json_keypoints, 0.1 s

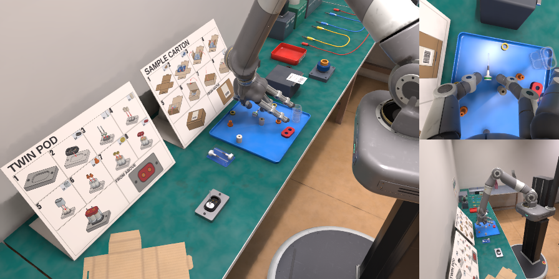R 464 -308 53, -14 -41 -90, -98 17 7, 30, tips 0 -28 176, 30 125 157, 0 25 178, -30 125 157. Camera 289 750 880, 23 -69 -68, -95 -31 -1
{"arm": {"points": [480.4, -258.9, 161.2, 488.7, -311.7, 50.9, 439.7, -303.5, 54.5], "thumb": [0.0, -27.7, 175.9], "index": [30.3, 124.5, 156.9], "middle": [0.0, 25.4, 177.9], "ring": [-30.3, 124.7, 157.0]}}

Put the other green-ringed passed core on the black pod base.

{"arm": {"points": [479.6, -258.7, 147.2, 489.2, -311.4, 37.0, 439.9, -304.2, 40.6], "thumb": [0.0, -27.8, 175.9], "index": [30.3, 123.9, 157.3], "middle": [0.0, 25.5, 177.8], "ring": [-30.3, 124.6, 157.0]}}
